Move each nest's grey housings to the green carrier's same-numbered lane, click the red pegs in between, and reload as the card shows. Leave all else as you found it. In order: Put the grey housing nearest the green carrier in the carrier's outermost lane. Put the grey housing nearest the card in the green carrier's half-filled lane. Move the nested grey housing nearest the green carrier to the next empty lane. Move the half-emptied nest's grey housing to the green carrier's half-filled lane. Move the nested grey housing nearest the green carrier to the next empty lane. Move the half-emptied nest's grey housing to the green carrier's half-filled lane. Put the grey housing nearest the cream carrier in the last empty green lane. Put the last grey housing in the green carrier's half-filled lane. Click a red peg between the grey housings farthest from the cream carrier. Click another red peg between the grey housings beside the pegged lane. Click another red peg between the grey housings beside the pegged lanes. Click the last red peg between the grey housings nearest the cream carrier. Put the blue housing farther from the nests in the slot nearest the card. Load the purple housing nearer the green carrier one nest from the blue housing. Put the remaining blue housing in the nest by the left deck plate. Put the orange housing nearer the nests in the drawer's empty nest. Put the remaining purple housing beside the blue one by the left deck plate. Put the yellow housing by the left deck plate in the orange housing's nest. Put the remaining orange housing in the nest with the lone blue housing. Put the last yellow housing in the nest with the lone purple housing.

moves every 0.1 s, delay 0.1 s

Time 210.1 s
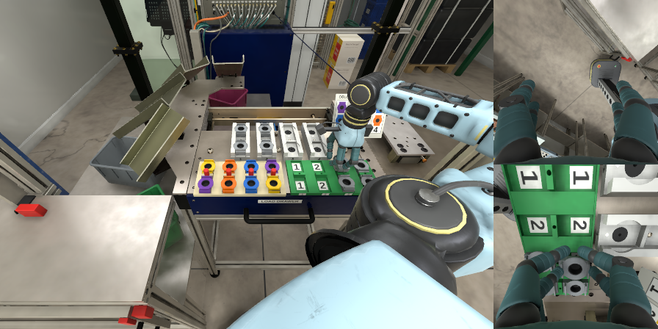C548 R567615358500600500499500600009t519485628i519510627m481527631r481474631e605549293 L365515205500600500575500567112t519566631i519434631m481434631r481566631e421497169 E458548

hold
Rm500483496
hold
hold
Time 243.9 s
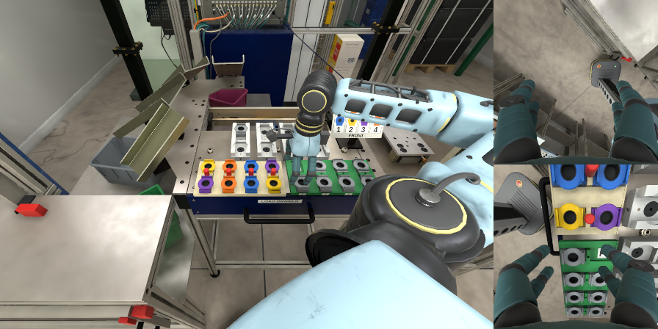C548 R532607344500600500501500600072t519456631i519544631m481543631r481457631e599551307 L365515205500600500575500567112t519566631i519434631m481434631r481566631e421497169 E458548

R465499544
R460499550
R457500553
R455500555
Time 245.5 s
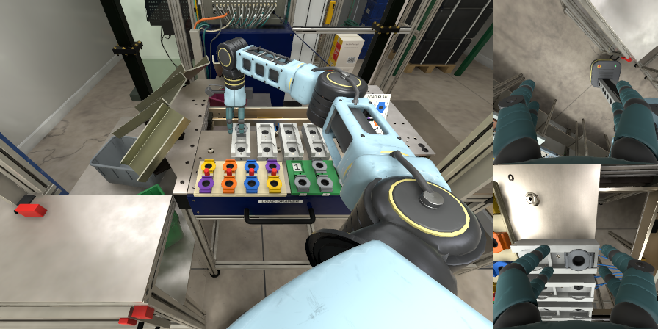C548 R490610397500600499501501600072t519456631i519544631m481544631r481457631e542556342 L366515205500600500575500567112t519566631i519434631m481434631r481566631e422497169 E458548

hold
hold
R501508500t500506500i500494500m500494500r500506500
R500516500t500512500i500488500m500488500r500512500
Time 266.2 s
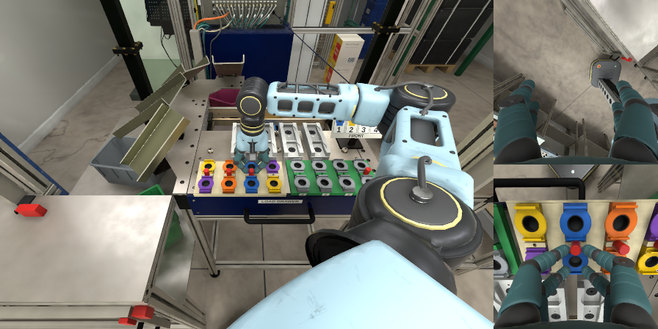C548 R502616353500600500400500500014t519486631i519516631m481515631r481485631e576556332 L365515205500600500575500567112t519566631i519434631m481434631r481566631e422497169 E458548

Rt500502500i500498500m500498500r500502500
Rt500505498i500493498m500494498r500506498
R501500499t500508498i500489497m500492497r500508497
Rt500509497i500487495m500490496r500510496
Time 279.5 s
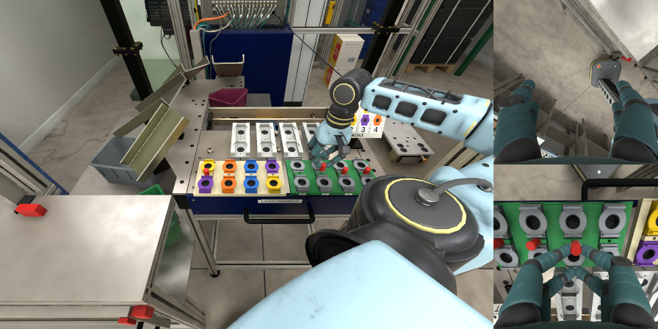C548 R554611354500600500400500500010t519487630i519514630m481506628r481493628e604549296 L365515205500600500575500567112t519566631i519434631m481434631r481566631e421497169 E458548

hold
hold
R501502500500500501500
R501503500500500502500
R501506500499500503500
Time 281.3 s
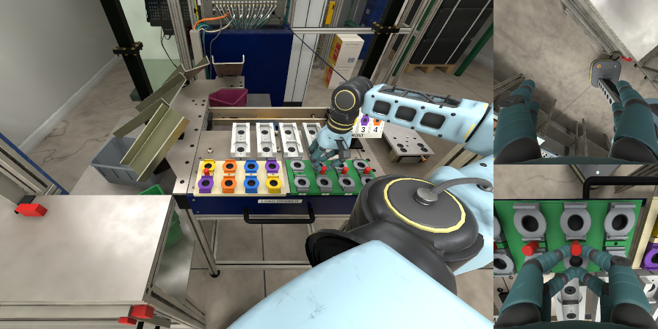C548 R555616355497600499400497500009t519488630i519513630m481505628r481494628e604549296 L365515205500600500575500567112t519566631i519434631m481434631r481566631e421497170 E458548

R501508500
hold
hold
R501505500501500500500
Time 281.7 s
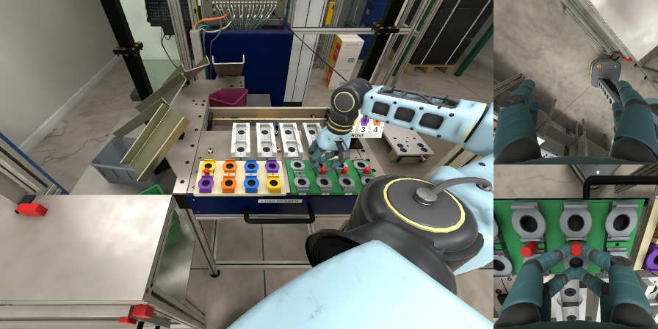C548 R555617355497600499400497500008t519488630i519513630m481505628r481494628e604549297 L365515205500600500575500567112t519566631i519434631m481434631r481566631e422497170 E458548

hold
hold
hold
R500501499t500511495i500481491m500487493r500513493
R500498499t500504499i500493498m500496498r500504498
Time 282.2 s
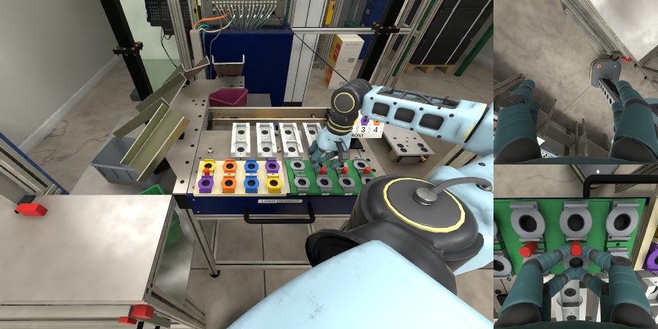C548 R555617355497600499400497500008t519488630i519513630m481505628r481494628e604549297 L365515205500600500575500567112t519566631i519434631m481434631r481566631e422497170 E458548

Rt500499500i500501500m500501500r500499500
Rt500497500i500503500m500503500r500497500
Rt500495500i500505500m500505500r500495500
Rt500491500i500509500m500512501r500489501
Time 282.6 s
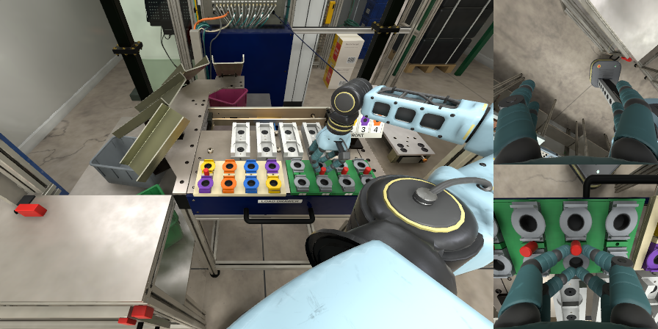C548 R555617355497600499400497500012t519486631i519515631m481507629r481493628e604549296 L365515205500600500575500567112t519566631i519434631m481434631r481566631e421497169 E458548

Rt500493500i500507500m500512502r500489502
Rt500496500i500503500m500510502r500491502
R501498499t500495501i500505501m500510502r500490502
R501492499t500492501i500508501m500512501r500488501
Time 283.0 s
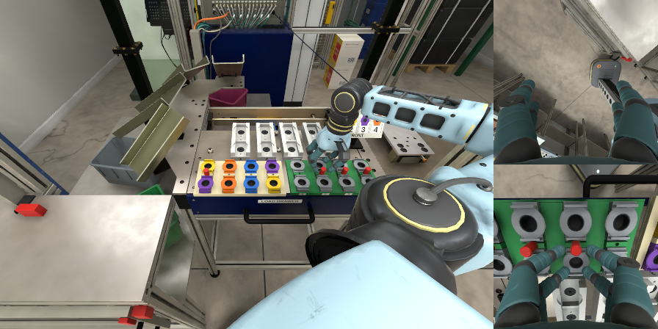C548 R555617355497600500400497500028t519478630i519522631m481518630r481482630e604549296 L365515205500600500575500567112t519566631i519434631m481434631r481566631e421497169 E458548

R500483499
R500475499i500505500
R499471499e501503498
R495477499
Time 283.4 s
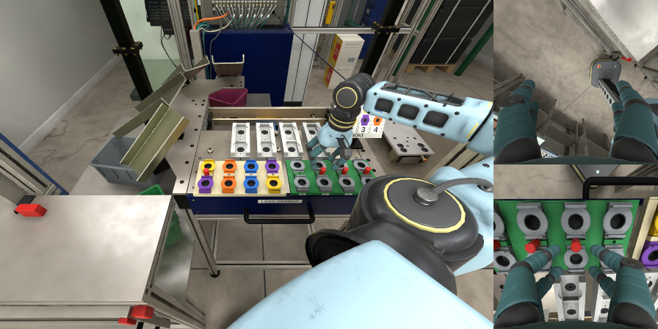C548 R555613355497600500400497500043t519470631i519529631m481529631r481471631e604549295 L365515205500600500575500567112t519566631i519434631m481434631r481566631e421497169 E458548

R488486499
R477494499
R465498499
R452499499500500499500
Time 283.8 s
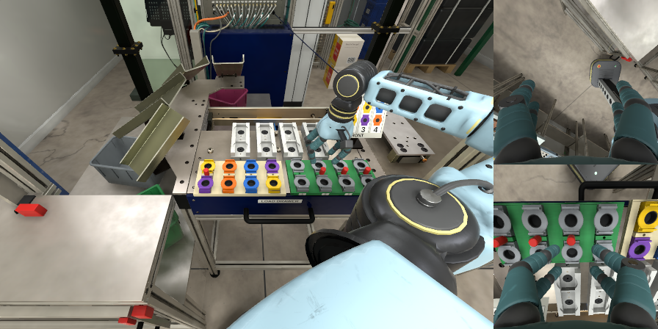C548 R552607355497600500400497500044t519470631i519530631m481530631r481470631e603550297 L365515205500600500575500567112t519566631i519434631m481434631r481566631e421497169 E458548

R441500498
R433500498
R428500498
R426499498
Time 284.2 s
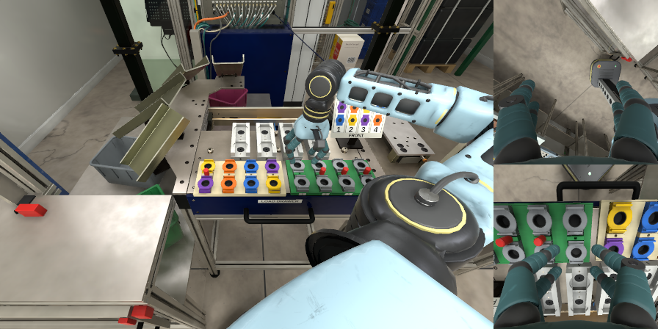C548 R539607355498600500400498500044t519470631i519530631m481530631r481470631e598551309 L365515205500600500575500567112t519566631i519434631m481434631r481566631e421497169 E458548

R425499497500500500500
R425499497
R425500497
R425500497e437506541
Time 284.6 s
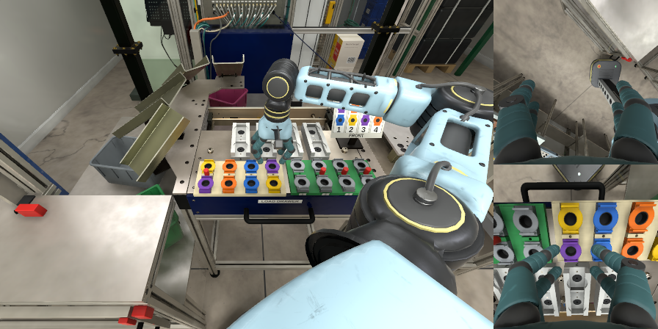C548 R513607354499600499400499500044t519470631i519530631m481530631r481470631e584553325 L365515205500600500575501567112t519566631i519434631m481434631r481566631e421497169 E458548

R425500497501500500500
R428499497
R432500497
R440503498
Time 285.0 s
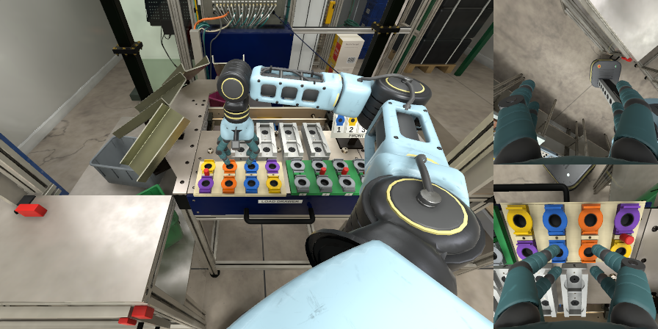C548 R493607354500600499400500500044t519470631i519530631m481530631r481470631e565556337 L365515205500600500575501567112t519566631i519434631m481434631r481566631e422497169 E458548

R450507498
R463511499
R475512499
R486509500
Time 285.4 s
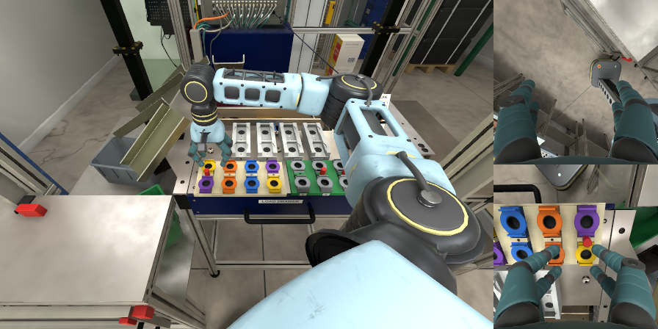C548 R473609353501600499400501501044t519470631i519530631m481530631r481470631e549557342 L365515205500600500575500567112t519566631i519434631m481434631r481566631e422497169 E458548

hold
hold
hold
hold
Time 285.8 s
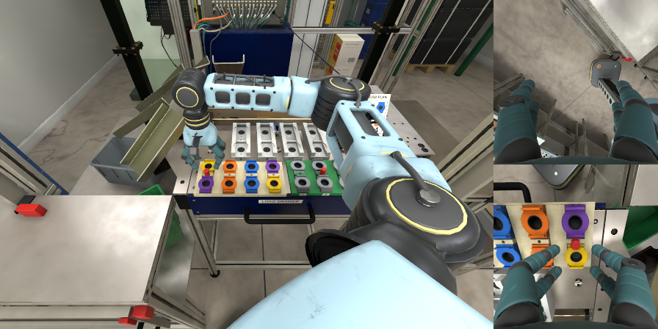C548 R469611353500600500400500501044t519470631i519530631m481530631r481470631e545558342 L366515205500600500575500567112t519566631i519434631m481434631r481566631e422497169 E458548

R501509499t500507500i500494500m500494500r500506500
R501518499t500513500i500488500m500488500r500512500
R502518499t500513500i500488500m500488500r500512500
Rt500513500i500487500m500488500r500512500
Rt500506500i500492500m500489500r500510500
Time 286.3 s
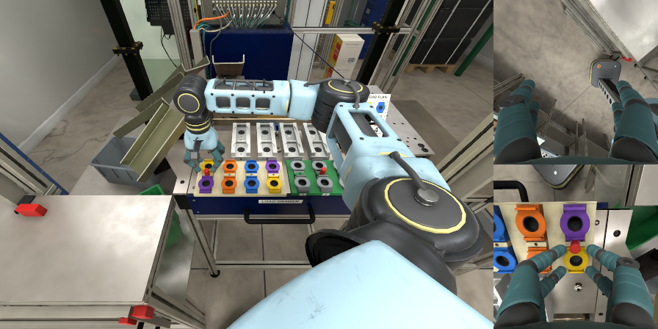C548 R469615353500600500400500501024t519481632i519521631m481521631r481479631e545560342 L365515205500600500575500567112t519566631i519434631m481434631r481566631e422497169 E458548

Rt500505500i500494500m500495500r500505500
Rt500502499i500498499m500498500
Rt500506497i500494497m500496498r500503498
Rt500509496i500488495m500492496r500508496
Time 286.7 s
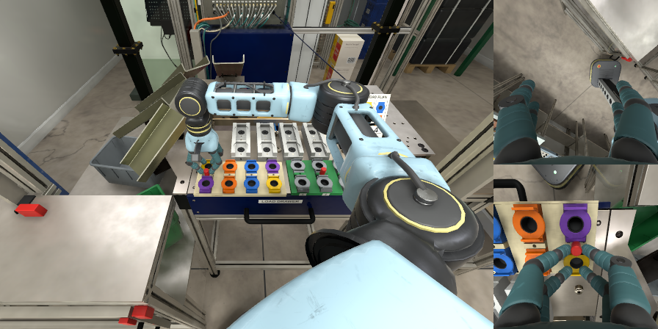C548 R469616353500600500400500500013t519487632i519515632m481513631r481487631e545560342 L365515205500600500575500567112t519566631i519434631m481434631r481566631e422497169 E458548

Rt500510496i500485494m500489495r500511495
hold
R500498500r500505498
R500493500t500507497i500487495m500497499r500503499
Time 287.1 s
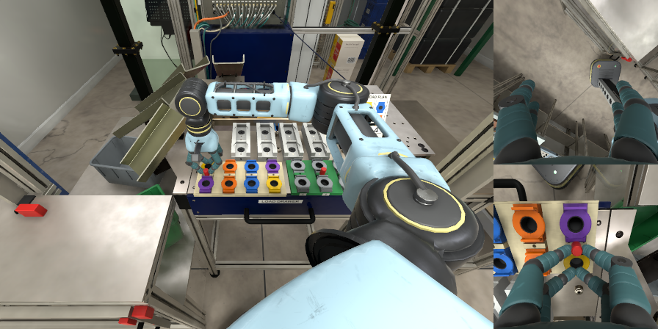C548 R469616353500600500400500500011t519488631i519515631m481506628r481493628e545560342 L365515205500600500575500567112t519566631i519434631m481434631r481566631e422497169 E458548

R500486500t500504499i500491497m500501501r500499501
R501478499i500493498m500503501r500497501
R502475499r500498501
R507479499m500501500
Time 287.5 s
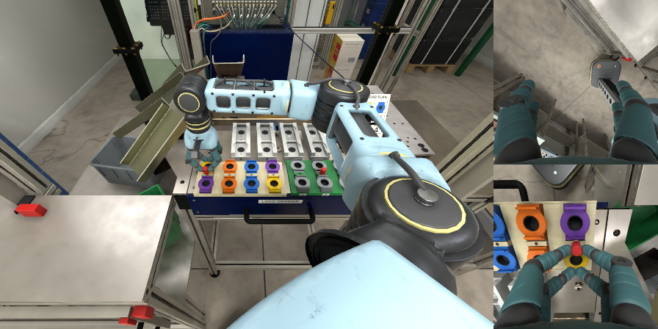C548 R469613353500600500400500500011t519488631i519515631m481507629r481492629e545559342 L365515205500600500575500567112t519566631i519434631m481434631r481566631e422497169 E458548

R513487500
R523495500
R533498500e528495496
R546500500
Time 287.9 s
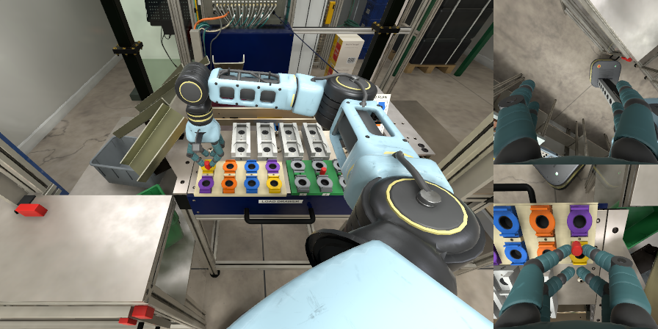C548 R472608353499600500400499500012t519488631i519516631m481509629r481491629e548557342 L365515205500600500575500567112t519566631i519434631m481434631r481566631e422497169 E458548

R556499501
R564499501t500505498i500491496m500499499r500501499
R568499500t500506498i500489496m500497499r500503499
R570500500t500507497i500488495m500496498r500504498
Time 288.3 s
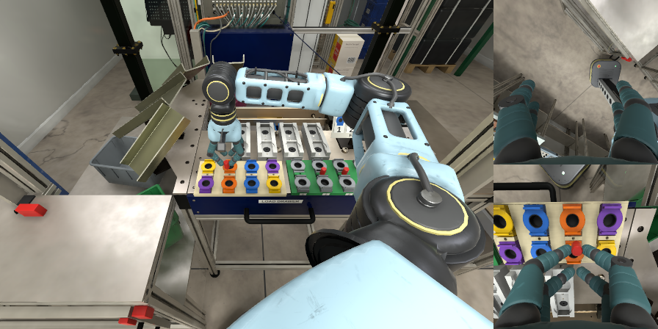C548 R485608354499600500400499500012t519488631i519516631m481509629r481491629e563556338 L365515205500600500575500567112t519566631i519434631m481434631r481566631e422497169 E458548

R571500500t500508497i500487495m500496498r500504498
R571500500t500509497i500486495m500495498r500505498
R571500500i500485494r500505498
R568499500
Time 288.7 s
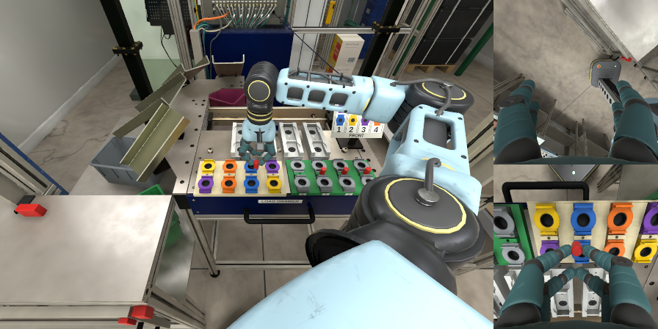C548 R506608354499600500400499500011t519488631i519515631m481506628r481493628e581554328 L365515205500600500575500567112t519566631i519434631m481434631r481566631e422497169 E458548

R565500500t500509496
R557502500
R548506500
R536510500t500507497i500488495m500497499r500503499e516497476
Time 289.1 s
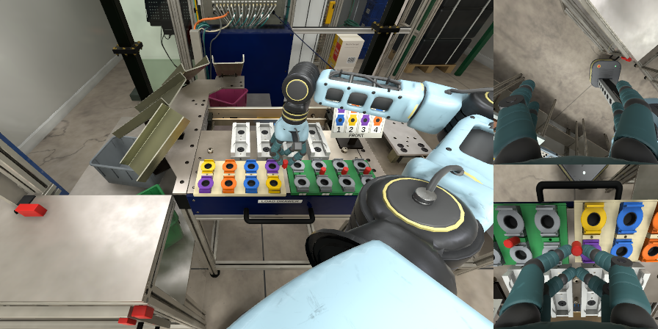C548 R526608354499600500400499500010t519488631i519515631m481506628r481493628e594551314 L365515205500600500575500567112t519566631i519434631m481434631r481566631e421497169 E458548

R525513499t500504498i500492497m500501500r500499500e510500484
R515510499500500499500t500504499i500493498m500503501r500498501
R508506499m500502501r500498501
hold
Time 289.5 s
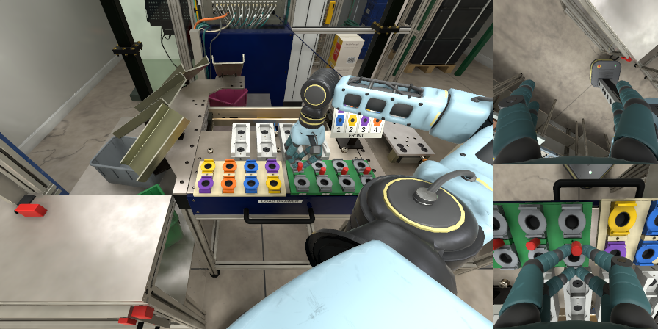C548 R538612354499600500400499500011t519488631i519515631m481507628r481492629e599551308 L365515205500600500575500567112t519566631i519434631m481434631r481566631e421497169 E458548

hold
hold
R501501500
R501502500500500501500
R502503500
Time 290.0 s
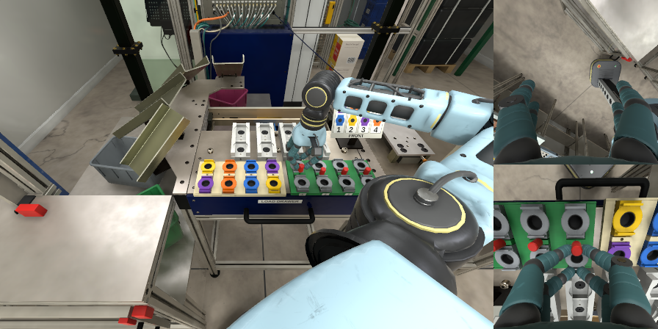C548 R539612354500600500400500500011t519488631i519515631m481509629r481491629e599551307 L365515205500600500575500567112t519566631i519434631m481434631r481566631e421497169 E458548

R501503499
R501504499
R501505499
hold
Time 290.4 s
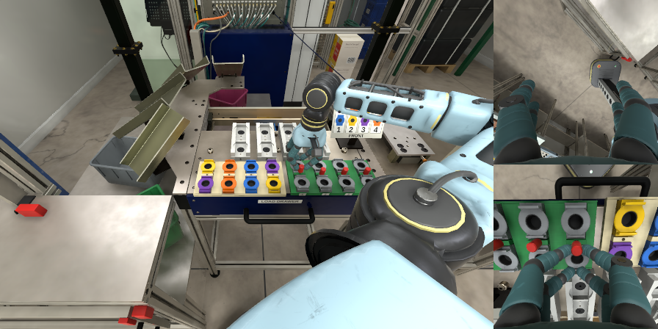C548 R539614355499600500400499500011t519488631i519515631m481509629r481491629e599551307 L365515205500600500575500567112t519566631i519434631m481434631r481566631e421497169 E458548

hold
Ri500491497m500499500
Rt500505498i500490496m500498499r500502499
Rt500506498i500489496m500497499r500503499
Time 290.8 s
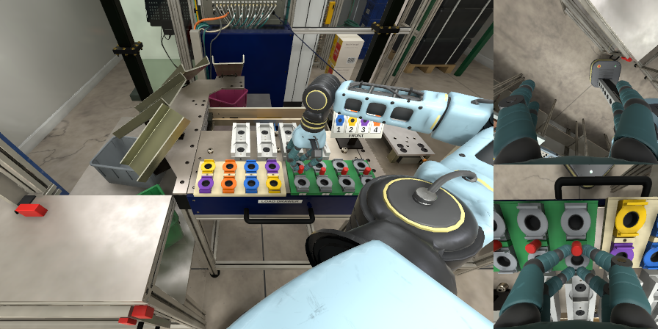C548 R539614355499600500400499500011t519488631i519515631m481509629r481491629e599551307 L365515205500600500575500567112t519566631i519434631m481434631r481566631e421497169 E458548

Rt500507497i500488495m500496498r500504498
R500501499t500510496i500484494m500493497r500507497
R500502499t500515493i500477489m500486493r500514493
R500503499t500517492i500474487m500484491r500516491
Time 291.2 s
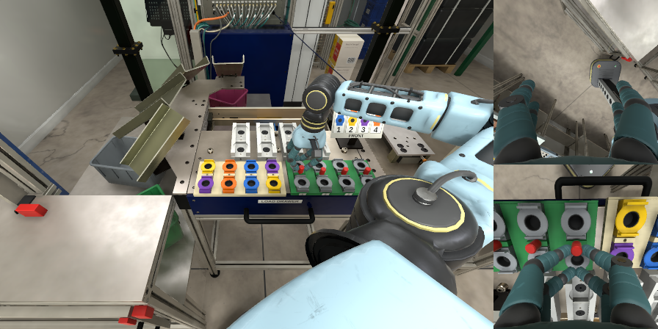C548 R539614355499600500400499500010t519488631i519515631m481507628r481493628e599551307 L365515205500600500575500567112t519566631i519434631m481434631r481566631e421497169 E458548

R501505500t500517492i500473487m500484491r500516491
R501506500r500516491
R501507500
R501507500
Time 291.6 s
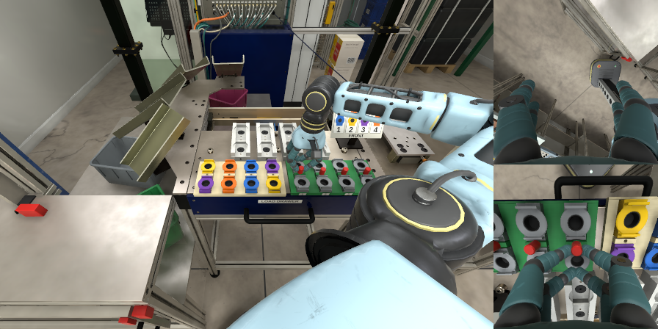C548 R539615355499600500400499500009t519489631i519514631m481505628r481494628e599551308 L365515205500600500575500567112t519566631i519434631m481434631r481566631e421497169 E458548

R501508500
R501508500
R501508500
hold
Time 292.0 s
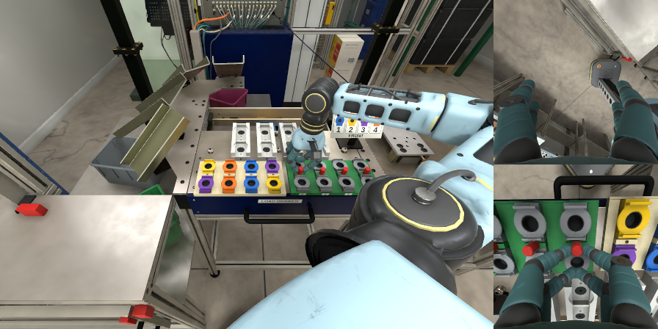C548 R539616355499600499400499500009t519489630i519514631m481505628r481494628e599551308 L365515205500600500575500567112t519566631i519434631m481434631r481566631e422497170 E458548

hold
hold
R501501499t500508497i500486495m500492496r500508496
R501499499t501500500i500499500m500499500r500499500
R501498499t500498500i500502500m500502500r500498500
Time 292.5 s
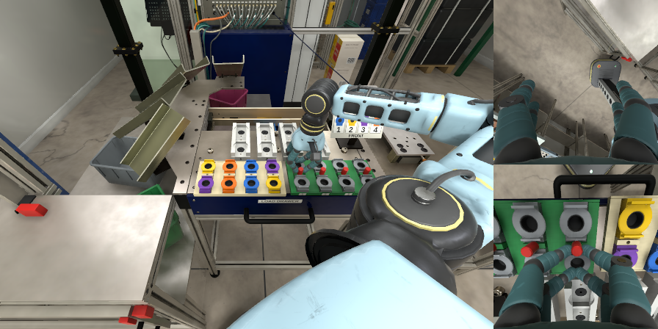C548 R539617355499600499400499500009t519489631i519514631m481505628r481494628e599551308 L365515205500600500575500567112t519566631i519434631m481434631r481566631e422497170 E458548

Rt500496500i500504500m500504500r500496500
Rt500491500i500508500m500510501r500491501
R500499499t500491500i500509500m500512502r500489502
Rt500494500i500504500m500511502r500490502
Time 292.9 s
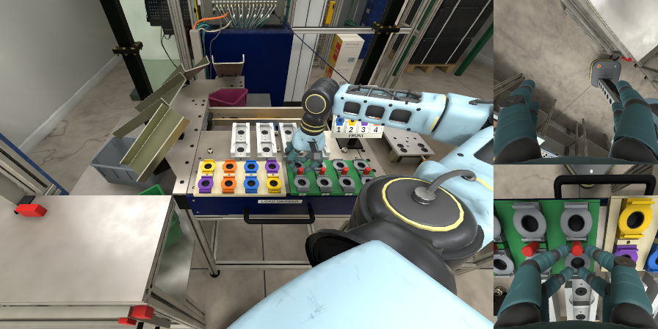C548 R539617354499600500400499500023t519482631i519521631m481512629r481487629e599550307 L365515205500600500575500567112t519566631i519434631m481434631r481566631e421497169 E458548

Ri500500499r500493502
Ri500498500m500504501
Rm500503501
R501495499t500488500i500511500m500514501r500486500
R501488499t500482500i500518500m500519500r500481500
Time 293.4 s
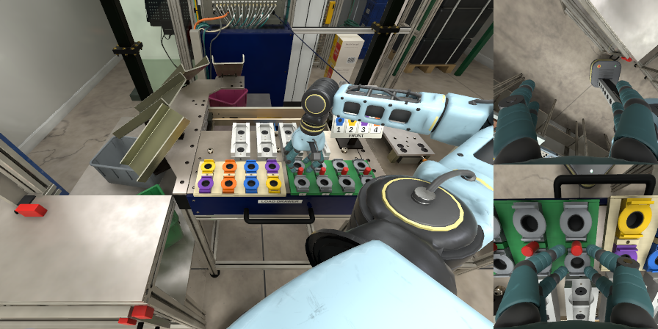C548 R539617355499600500400499500028t519478631i519522631m481521631r481479631e599550308 L365515205500600500575500567112t519566631i519434631m481434631r481566631e421497169 E458548

R501479499
R500472499
R497473498
R492482496m500502500r500498500
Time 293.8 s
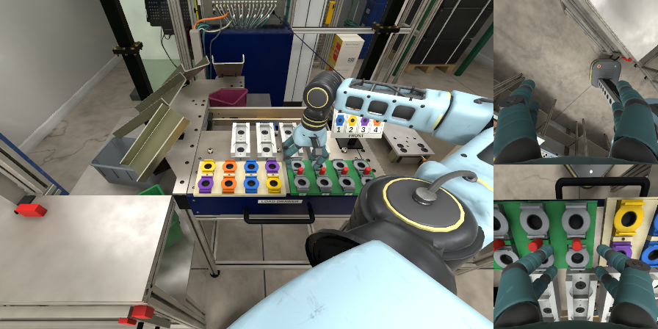C548 R539612355499600500400499500062t519461631i519539631m481538631r481462631e599550307 L365515205500600500575500567112t519566631i519434631m481434631r481566631e421497169 E458548

R484491492
R474497489
R462499485
R450499481
